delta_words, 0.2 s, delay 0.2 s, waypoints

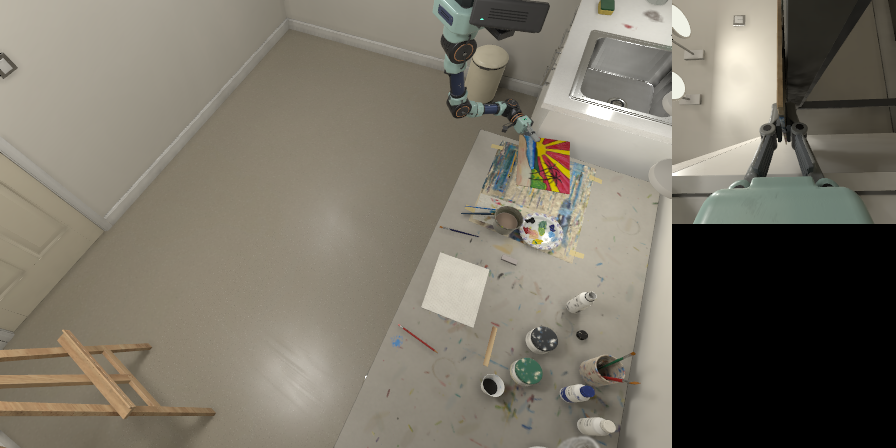R 860 1448 1224, 33 0 -94, 0 100 0, 3. Base. Camera 1451, -6 87 48, 100 7 0

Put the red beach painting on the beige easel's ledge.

R up 17 ccw 1 close 2 B500500500
